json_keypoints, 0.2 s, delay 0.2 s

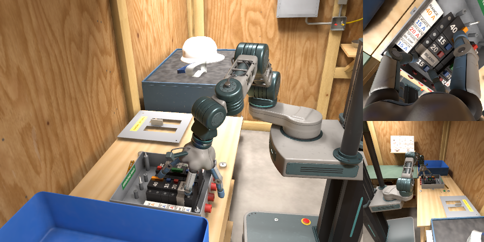R 451 354 94, 23 -3 -97, -11 -99 0, 44, tips 0 -31 156, 98 0 156, 0 32 157, -98 0 155. Base. Camera 331 1069 704, 17 -87 -47, -99 -16 -6
{"arm": {"points": [423.4, 358.1, 210.1, 455.0, 386.2, 93.4, 447.9, 322.8, 93.7], "thumb": [0.0, -31.0, 156.3], "index": [97.6, 0.0, 156.1], "middle": [0.0, 31.8, 156.8], "ring": [-98.0, 0.0, 155.3]}, "base": [0.0, 0.0, 0.000]}

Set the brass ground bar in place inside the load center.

{"arm": {"points": [422.7, 358.0, 238.3, 454.8, 390.0, 121.5, 446.8, 318.6, 121.8], "thumb": [0.0, -35.3, 157.3], "index": [117.7, 0.0, 143.6], "middle": [0.0, 35.5, 157.8], "ring": [-114.4, 0.0, 145.9]}}
